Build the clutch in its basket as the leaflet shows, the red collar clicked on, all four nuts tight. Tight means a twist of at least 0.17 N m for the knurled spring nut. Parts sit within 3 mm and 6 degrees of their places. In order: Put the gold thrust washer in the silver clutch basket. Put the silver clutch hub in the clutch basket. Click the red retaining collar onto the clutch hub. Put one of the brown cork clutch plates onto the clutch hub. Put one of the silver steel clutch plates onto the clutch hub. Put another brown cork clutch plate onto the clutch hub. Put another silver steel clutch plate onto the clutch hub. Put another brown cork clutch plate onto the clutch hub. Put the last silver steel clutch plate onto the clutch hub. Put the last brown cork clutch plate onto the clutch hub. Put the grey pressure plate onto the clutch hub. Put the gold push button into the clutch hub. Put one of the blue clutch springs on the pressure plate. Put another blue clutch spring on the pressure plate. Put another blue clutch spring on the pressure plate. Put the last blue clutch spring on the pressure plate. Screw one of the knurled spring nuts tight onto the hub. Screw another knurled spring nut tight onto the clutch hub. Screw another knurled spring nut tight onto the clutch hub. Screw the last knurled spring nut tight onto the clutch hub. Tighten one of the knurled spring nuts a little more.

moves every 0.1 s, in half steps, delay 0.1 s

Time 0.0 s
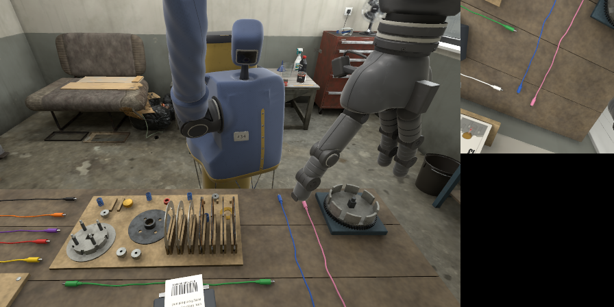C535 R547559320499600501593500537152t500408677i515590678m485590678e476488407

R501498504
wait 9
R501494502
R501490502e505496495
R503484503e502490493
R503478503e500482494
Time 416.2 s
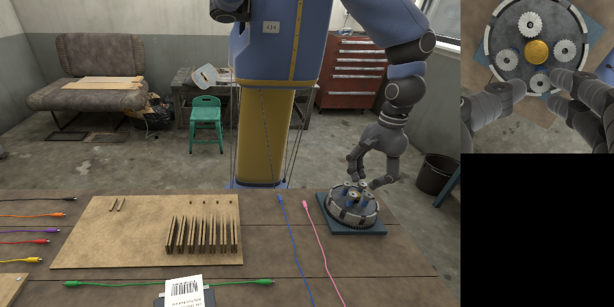C535 R600614382500600500442500582022t500477677i515522678m485521678e522453413

R502498506500394500500
R502498506500396500500
R501498504498394501500e549472530
R501498504499394502500
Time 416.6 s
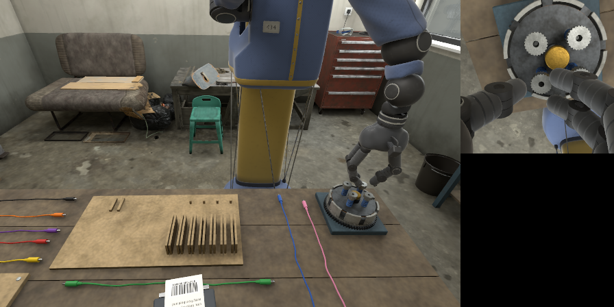C535 R600614383500600500401500514022t500477677i515522678m485521678e531445419

R500496506499396502500
R499496504500400500500
R499498502500404500500e522494513
R497500503498408501500e504504499
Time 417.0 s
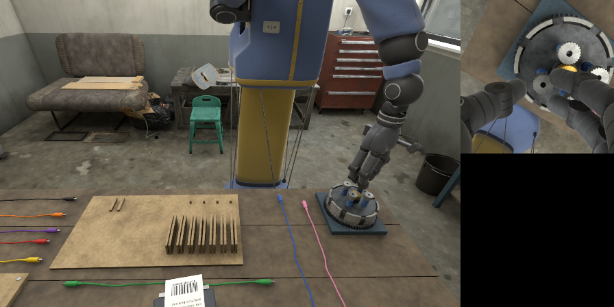C535 R600613384500600500421500439022t500477677i515522678m485522678e542439427

R494502502498412501500e496508493
R496504501500424500500e493512489
R499512502501442502500e489522482
R501516502501464502500e488526478
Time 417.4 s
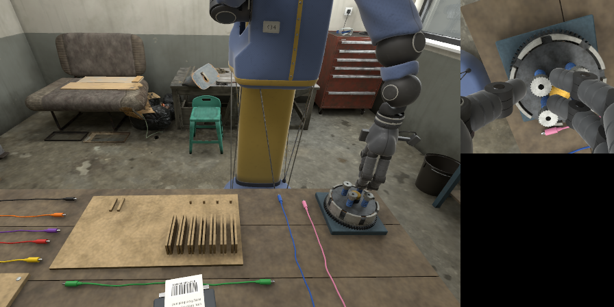C535 R599614384501600500475500403022t500477677i515522678m485522678e542439427

R501508502500484500500e492518486
hold
hold
hold
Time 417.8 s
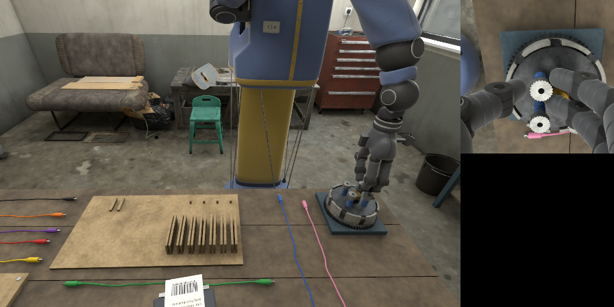C535 R599617384500600500491500400022t500477677i515522678m485522678e540442424

R501498502498504501500t500505500i500494500m500494500e491512490
R500500500500510500500e478518481
R500500500500520500500t500505500i500494500e464526472
R501498502500530500500t500505500i500500499m500500499e449536464
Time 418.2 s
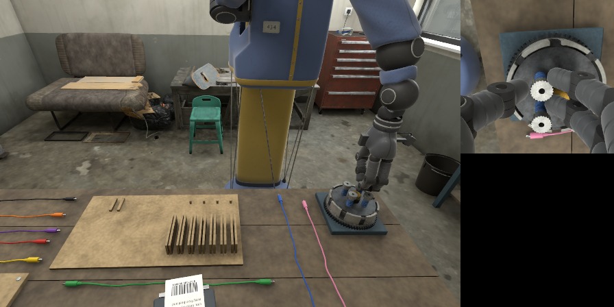C535 R599617384500600500488500401015t500481677i515518679m485518679e538443423

R501498502500550500500t500502499i500498499m500498499e420560447
R501498502500570500500t500505498i500495498m500495498e402586435
R500498500502588499500t500507497i500492498m500492498
R502498501502600499500t500507497i500493498
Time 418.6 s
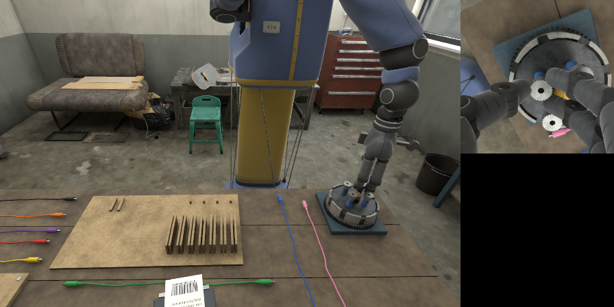C535 R600617384500600499452500412012t500482677i515517678m485517678e522455412

R503498503500602500500i500496498m500495498
R502498501500600500500i500495498
R502498501500600500500t500508497m500497499
R502498501500600500500
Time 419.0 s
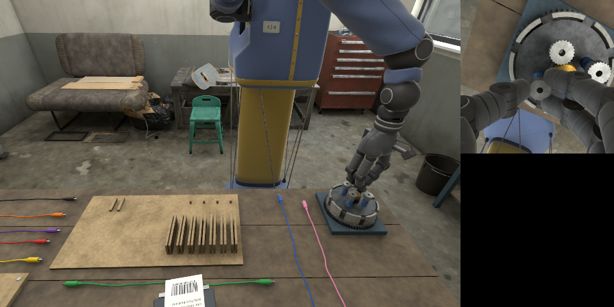C535 R600617383501600500405500470011t500482677i515516678m485515678e512466406

R502498499500600500500
R502498499500600500500
R502498499500598500500e482544488
R502498499499598498500
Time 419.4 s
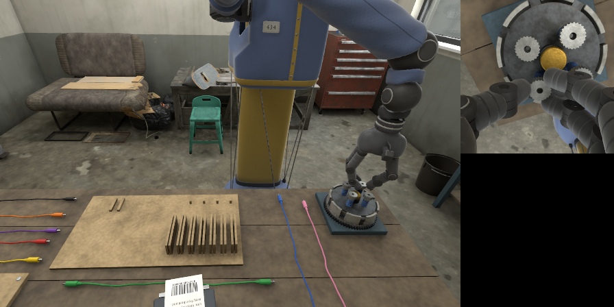C535 R600617383500600500411500546011t500482677i515516678m485515678e506477403

R500498500499598498500e485534492
R500498500502592499500e495520495
R500498500502584499500
R501498502500584500500
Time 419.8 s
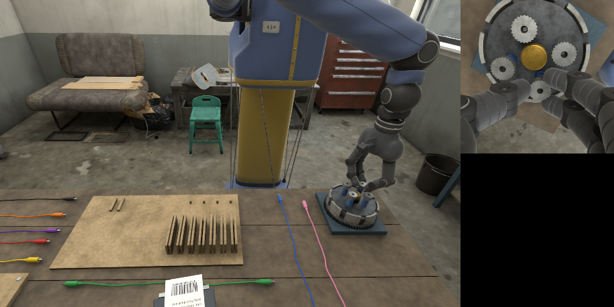C535 R600617382501600500464500593011t500482677i515516678m485516678e503483401

R498498501500592500500
R498500501500598500500e486540493
R499500502500598500500
R499498502500596500500
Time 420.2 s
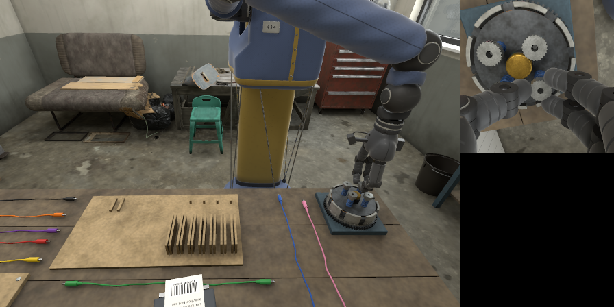C535 R600617382501600500533500594011t500483676i515516678m485516678e499491399

R499498502502596499500e491534496
R499498504500594500500m500494498
R499498504500596500500
R501498504500594500500
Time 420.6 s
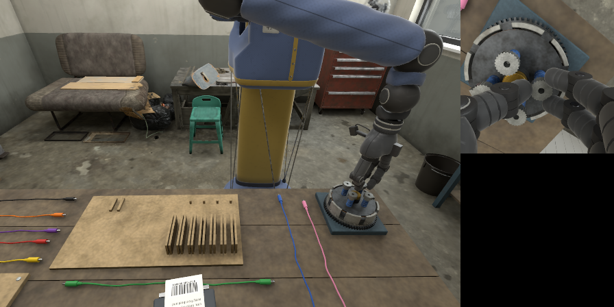C535 R599617382500600500588500547011t500483676i515517678m485516678e497499399

R501500504500594500500
R501500504500596500500e493530498
R501498504500594500500
R501500504500592500500e498518499
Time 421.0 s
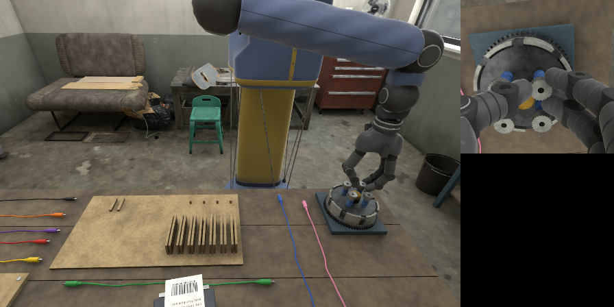C535 R599617383500600500597500477010t500484676i515517678m485516678e495506398

R501498504499586498500e498494501
R501498504499580498500e502472501
R503498503500570500500e515452502
R502498501500550500500e513450503
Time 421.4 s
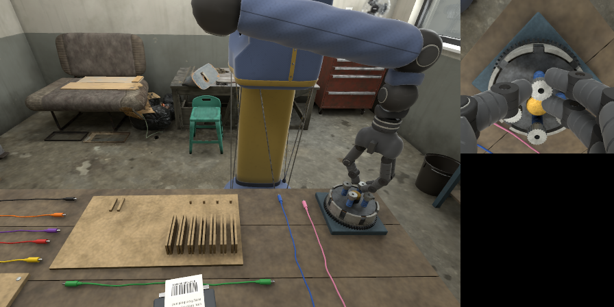C535 R599617383501600499562499422011t500483676i515517678m485516678e495505398

R502500501500524500500
R501498502
hold
hold
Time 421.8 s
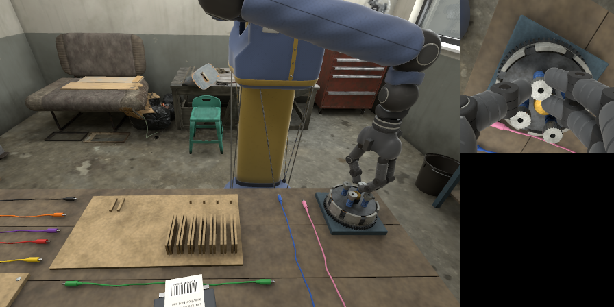C535 R599617383500600499542499409011t500483676i515516678m485516678e497498399

R501490502500498500500t500504498i500497499m500497499e502484501
R501482502500492500500t500501500i500499500m500499500e507462504
R502480501500474500500t500499500i500501500m500501500e514448507
R501482502500454500500t500497500i500503500m500503500e510458506
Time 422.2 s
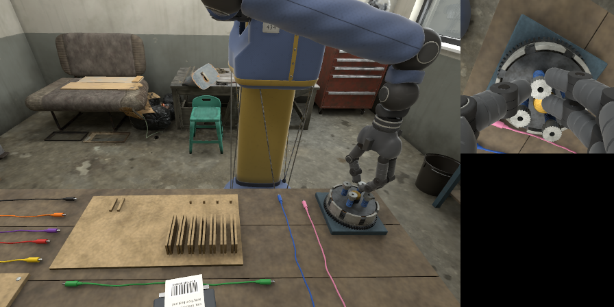C535 R599616383500600499545499410012t500482676i515517678m485516678e498494399

R500488500500432500500t500495500i500505500m500506500e510466506
R501496498500414500500i500504500e514466507
R502498499499412502500t500497500
R502496499499416502500
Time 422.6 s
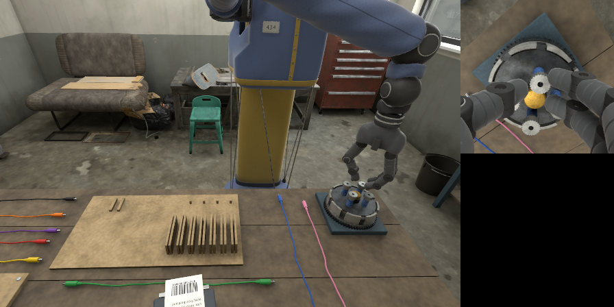C535 R599614383501600500582499443019t500479676i515521678m485520678e500484401

R502498499500416500500e507488502
R502498499500410500500
R502498499498406501500
R504498501498402501500
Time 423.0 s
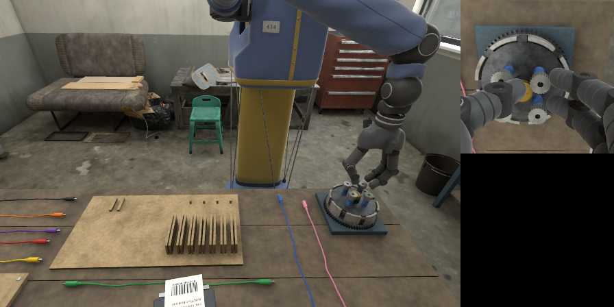C535 R599614382500600500600500506022t500477677i515521678m485521678e502479402

R504498501499402502500e526462512
R504496501499400502500
R506496500501400502500e531460515
R504498501500398500500
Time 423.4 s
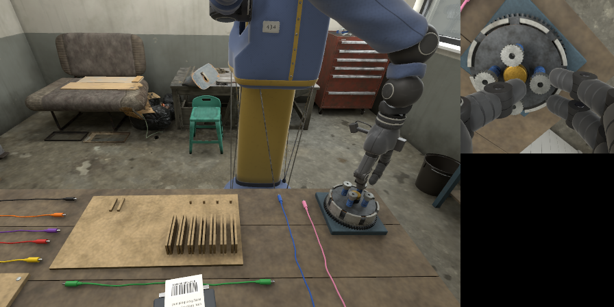C535 R599613382500600499569501573022t500477677i515521678m485521678e507470404

R504498501498398501500e531462516
R505498503498400501500
R505496505499398502500e536462519
R503496505499398502500
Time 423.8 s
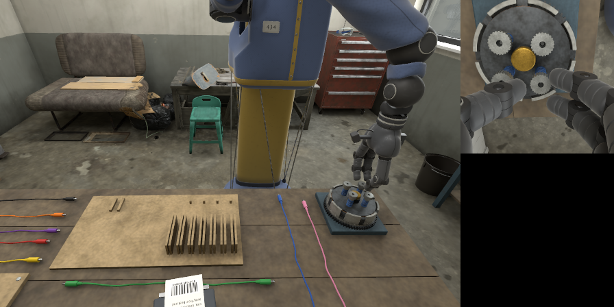C535 R600614382500600500497500600022t500477677i515521678m485521678e514461408

R503498503500398500500e539464523
R503498505500396500500
R503496503498396501500
R502498506498394501500e544468525
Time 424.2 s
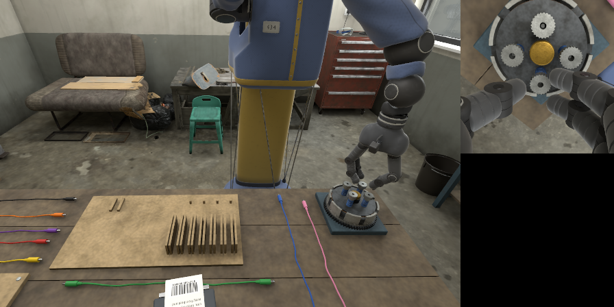C535 R600614382500600500427500568022t500477677i515521678m485521678e523452414

R502498506498394501500
R502496506498394501500
R499498504501396502500e549476530
R499498504501396502500
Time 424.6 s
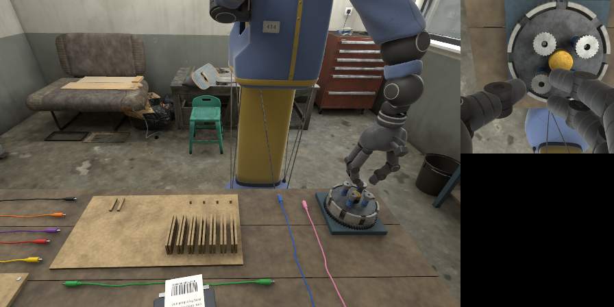C535 R600614383500600499400500494022t500477677i515521678m485521678e533444421

R501498504498398501500
R499498502498402501500e527490516
R496498501500408500500e506502500
R495502503501414502500e496508493
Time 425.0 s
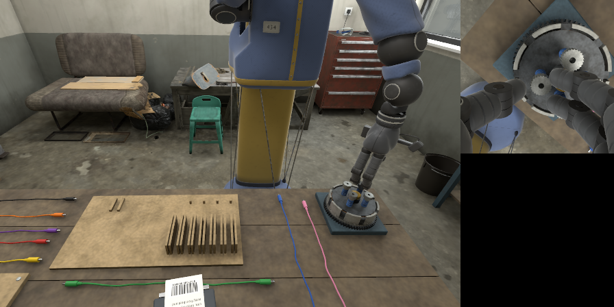C535 R600613383500600499434500425022t500477677i515521678m485521678e543439427

R497506503498424501500e493514489
R499514502498444501500e489522482
R499516502500464500500e489526480
R501508502500484500500e492518486
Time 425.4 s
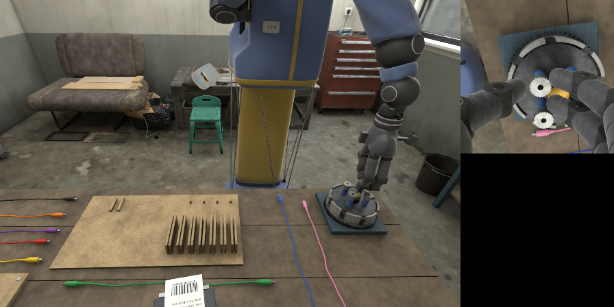C535 R599616384500600499484499401022t500477677i515521678m485521678e541440426

hold
hold
hold
R501498502500504500500t500505500i500495500m500495500e491512490
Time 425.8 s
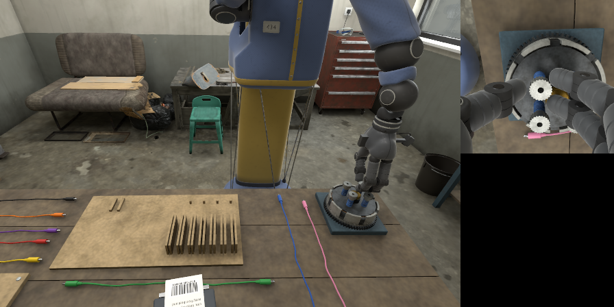C535 R599617384500600499491500400022t500477677i515521678m485521678e540442424

R501498502500510500500e479518483
R501498502500520500500t500505500i500495500m500495500e464526472
R501498502500530500500t500505500i500500499m500495500e451536463
R502498501500550500500t500501500i500498499m500499500e422562446
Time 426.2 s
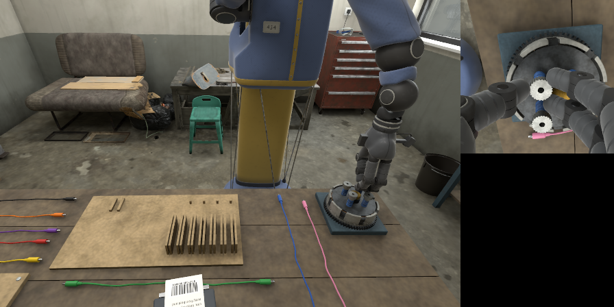C535 R599617384500600499483500401014t500481677i515518679m485517678e535444421

R502498501500570500500t500503499i500496499m500498499e402588435
R500498500502588499500t500505497i500493498m500495497
R500500500502598499500t500507497m500493497
R505500503500602500500t500508497m500495498
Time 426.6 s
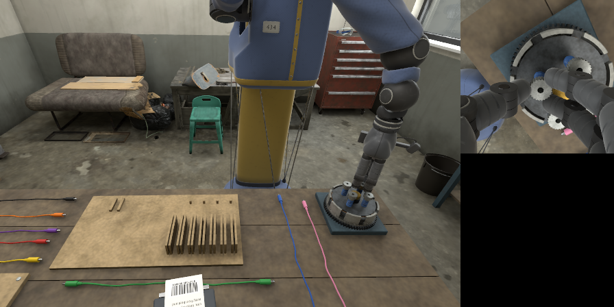C535 R600617383501600500437500422012t500482677i515516678m485516678e518458410

R505498503500602500500t500508497m500497499
R502498501500600500500
R502498499502600499500m500496499
R502498499502600499500
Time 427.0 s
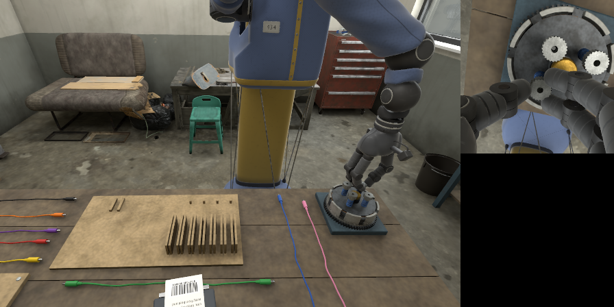C535 R600617383500600499401500489011t500482676i515516678m485515677e511469405

R502498499500600500500
R500498500500596500500e482542488
R500498500500590500500
R500498500500584500500e488530493
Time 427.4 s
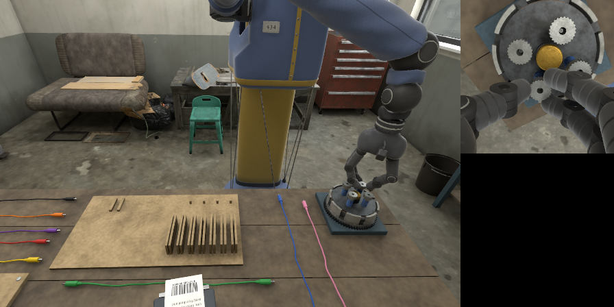C535 R600617382500600500420500560011t500482677i515516677m485515678e505479402

R500498500500586500500e493520496
R500498500500594500500
R500498500500598500500
R498498501499600498500e483542492
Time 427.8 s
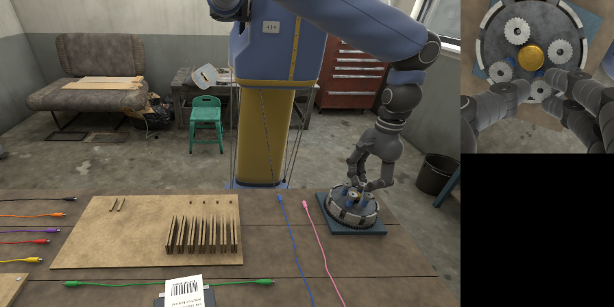C535 R600617382500600500476500597011t500482676i515516678m485516678e502485401

R498498501500598500500
R499498502500598500500
R499498502500598500500e486538495
R499498502500596500500
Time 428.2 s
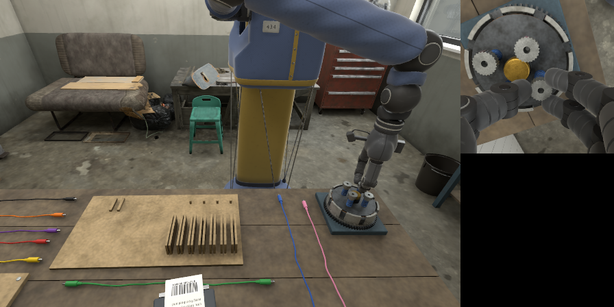C535 R600617382500600499549500587011t500483676i515517678m485516678e499494399

R499498504500596500500
R499498504501596498500e493536498
R501498504499596498500
R501498504500596500500
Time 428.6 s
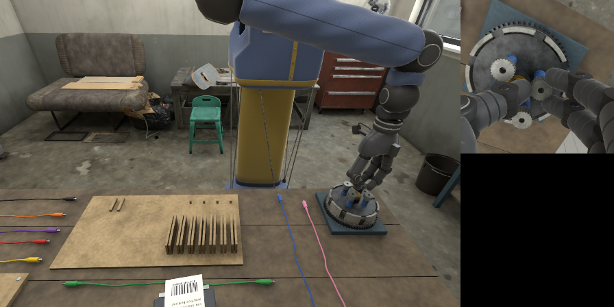C535 R599617382500600500595500531011t500483676i515517678m485516678e496501398

R501498504502594499500
R501498504500594500500t500503498i500497499m500496498
R501500504500590500500e498512499
R501498504500586500500t500505498i500496499e502496499
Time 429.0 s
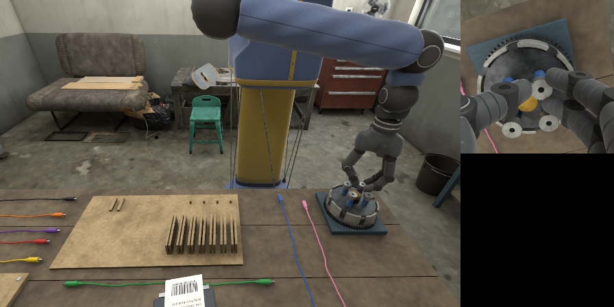C535 R599617383500600500592500460011t500483676i515517678m485516678e495509398

R503498503500580500500t500506498i500495499m500495499e506472500
R503498503500570500500t500507498e515448502
R501498502500552500500e511444503
R501500502500526500500m500495498
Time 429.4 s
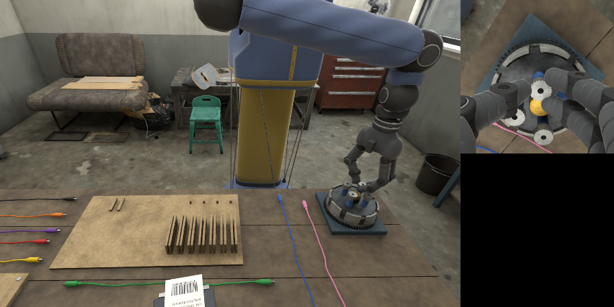C535 R600617383500600499552499415011t500483676i515517678m485516678e496502398

R501498502i500495498
hold
hold
R501490502500496500500t500504498i500497499m500497499e502484501
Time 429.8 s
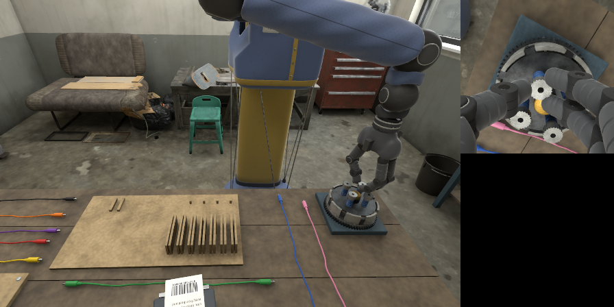C535 R599617383500600499542499409011t500483676i515517678m485516678e497499399

R501482502500490500500t500501500i500499500m500499500e507462504
R502480501500474500500t500499500i500501500m500501500e508448506
R501482502500454500500t500497500i500503500m500503500e508456506
R500488500500430500500t500495500i500505500m500506500e510464506
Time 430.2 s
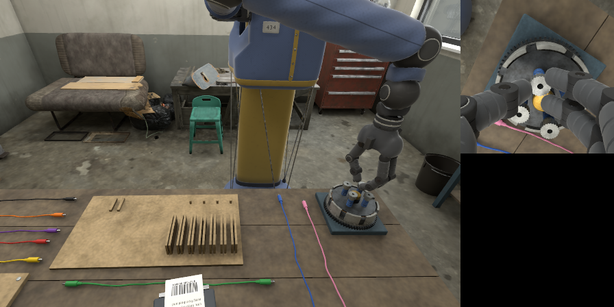C535 R599615383500600500550499413010t500483676i515517678m485515678e498491399

R501496498498414501500t500496500e516468506
R502498499499412502500t500497500
R502498499501416502500
R502498499500416500500
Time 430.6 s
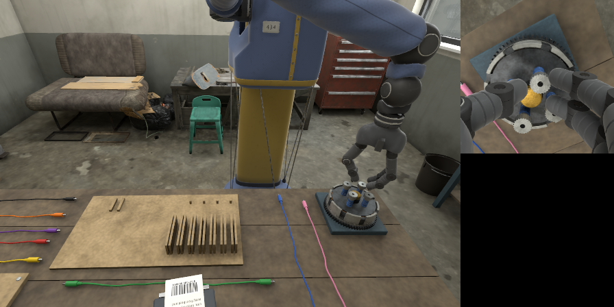C535 R599614383500600499590500457020t500478676i515521678m485521678e501483401

R502498499500410500500
R504496499498406501500
R504498501498404501500
R504496501499400502500
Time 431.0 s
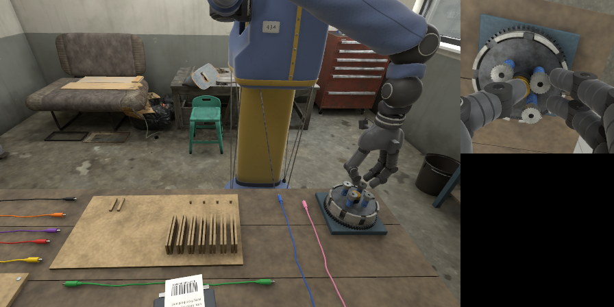C535 R599614382501600500597500524022t500477676i515522678m485521678e503477402

R504498501499398502500e530462513
R506498500500398500500
R504498501500400500500e529462515
R505496503498400501500
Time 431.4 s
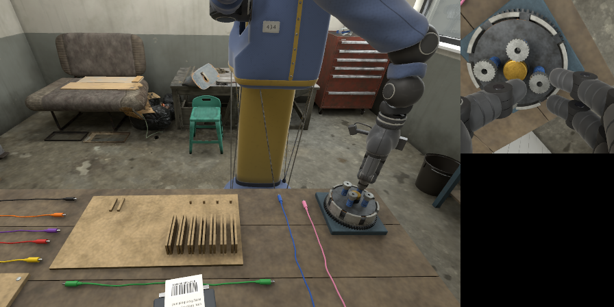C535 R600614382500600500553500585022t500477676i515522678m485521678e509468405

R505496505498400501500
R503498503499398502500e538464519
R503498503499398502500
R505498505498396501500e539462523
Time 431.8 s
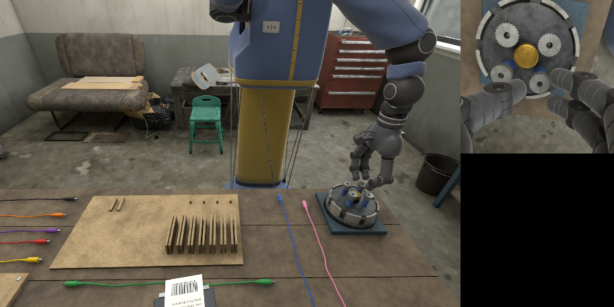C535 R600614382500600500478500598022t500477676i515522678m485521678e516459410

R503498505500396500500
R501496504498396501500e542466526
R502498506498394501500
R502496506499394502500
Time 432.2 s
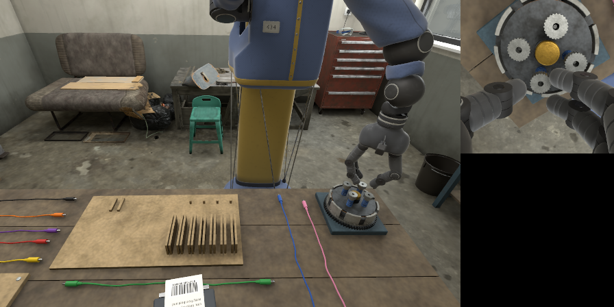C535 R600614383500600499415501552022t500477676i515522678m485521678e526450416

R501496504501396502500e549472528
R501498504500394500500
R499498504498394501500
R499498504498398501500
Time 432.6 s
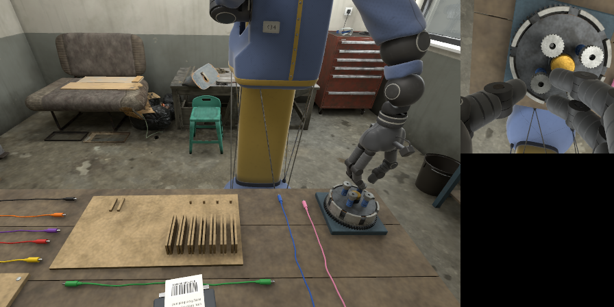C535 R600614383500600500404500474022t500477676i515522678m485521678e536442423

R499498504500406500500e529492517
R497498503501410502500e509500504
R496502501499412502500e498508494
R496506501498424501500e493514488
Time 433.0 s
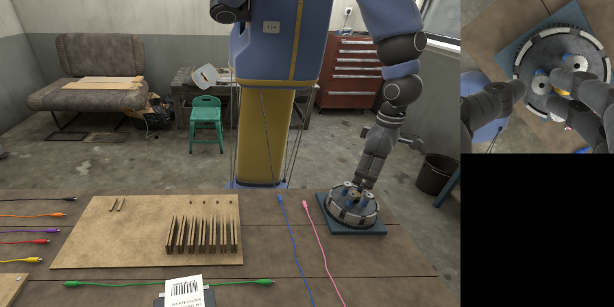C535 R600614384500600500448500415022t500477676i515522678m485521678e543439427

R497514503500444500500e487522481
R499516502500464500500e489526480
R501510502500484500500e494518487
Re500510494
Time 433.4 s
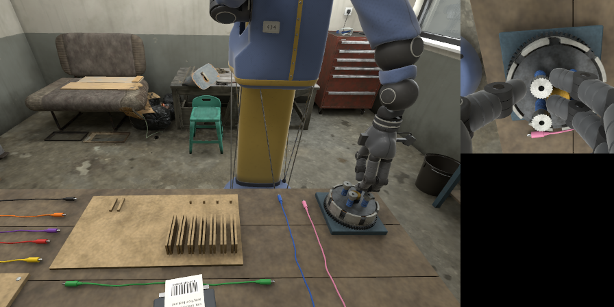C535 R599617384500600500490500400022t500477676i515522678m485521678e541442425

hold
hold
R501498502500504500500t500504501i500495500m500496501e489512489
R501498502500508500500e479518483
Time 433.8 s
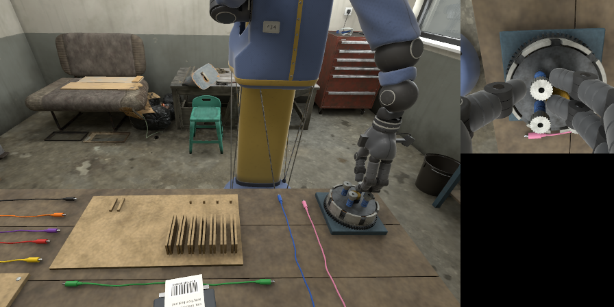C535 R599617384500600500491500400022t500477676i515522678m485521678e541442424

R501498502500508500500t500505500i500494500m500495500e476518481
R501498502500510500500t500506500i500500499m500494500e476520480
R502498501500526500500t500501500m500494500e456534466
R502498501500548500500t500504499i500495499m500497499e431556452
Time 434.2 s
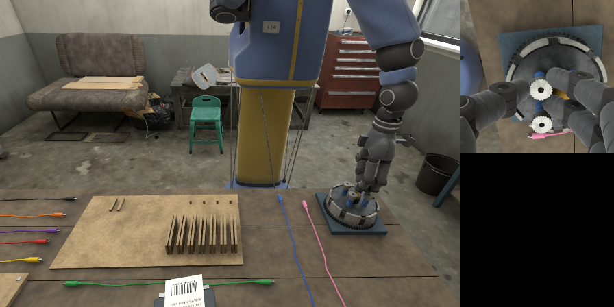C535 R599617384500600500485500401014t500482677i515519679m485517679e535445421

R502498501500572500500t500511495i500488497m500491496e427564451
R502498501500588500500t500519491i500483495m500486493
R502498501500596500500t500521490i500484494m500484493
R503498503502598499500t500521490i500486494
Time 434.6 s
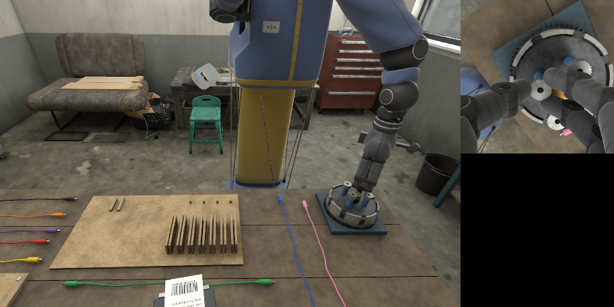C535 R600617383501600499438500421010t500483677i515515678m485515678e521455412

R502498501502600499500
R502498501502602499500
R502498499499600498500e470544481
R502498499499600498500
